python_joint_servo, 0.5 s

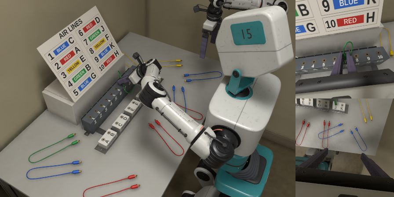R joints -4 122 38 114 -46 102 -139, 307 -317 304, 0 0 -100, 0 -100 0, 128. L joints 106 -9 -120 66 -114 59 -89, 669 -73 112, 74 1 -67, 1 -100 0, 13. Torso joints 309. Base. Camera -19 857 1173, 34 -60 -72, -87 -50 1
right.servo_j([-0.064, 2.136, 0.655, 1.991, -0.808, 1.776, -2.425])
right.gripper.move(0.128)
left.servo_j([1.846, -0.158, -2.088, 1.158, -1.983, 1.024, -1.557])
left.gripper.move(0.013)
torso.move(0.309)
base.move(0.000, 0.000, 0.000)

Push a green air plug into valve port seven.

right.servo_j([-0.061, 2.133, 0.654, 1.995, -0.808, 1.776, -2.422])
left.servo_j([1.856, -0.152, -2.082, 1.169, -1.986, 1.027, -1.551])
left.gripper.move(0.000)
